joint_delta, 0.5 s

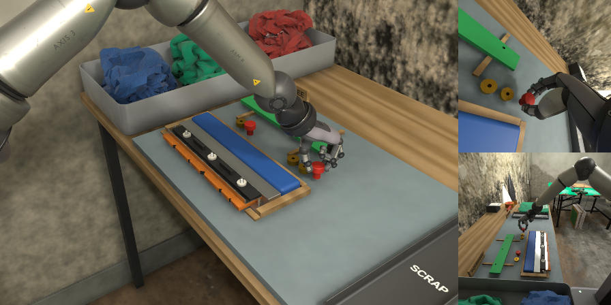R joints 126 0 -13 87 29 -3 -12, 610 -250 58, 0 0 -100, 94 -33 0, 20, tips 12 22 104, 20 54 106, 5 54 105, -8 36 47. Torso joints 748. Base. Camera 85 -756 582, 44 69 -57, 83 -55 -3

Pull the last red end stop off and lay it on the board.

R483506506493499514499504t500497500i500503500m500503500r500500500 B500500500
